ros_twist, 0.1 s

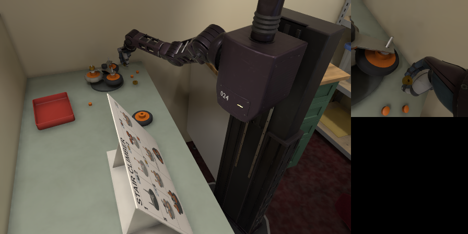R 81 -771 56, 0 1 -100, 0 -100 -1, 19, tips 12 23 104, 20 55 105, 5 56 105, -8 36 47, -18 35 43. Base. Camera 629 372 746, -47 -60 -65, -80 61 2

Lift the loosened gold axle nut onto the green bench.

twist: {linear: {x: -0.016, y: 0.000, z: -0.096}, angular: {x: 0.02, y: 0.01, z: -0.19}}
gripper: {position: 0.004}
thumb: {thumb_x: 0.002, thumb_y: 0.010, thumb_z: -0.010}
index: {index_x: 0.000, index_y: 0.000, index_z: 0.000}
middle: {middle_x: 0.000, middle_y: 0.000, middle_z: 0.000}
ring: {ring_x: 0.000, ring_y: 0.000, ring_z: 0.000}
little: {little_x: 0.000, little_y: 0.000, little_z: 0.000}
cmd_vel: {linear: {x: 0.000, y: 0.000}, angular: {z: 0.00}}
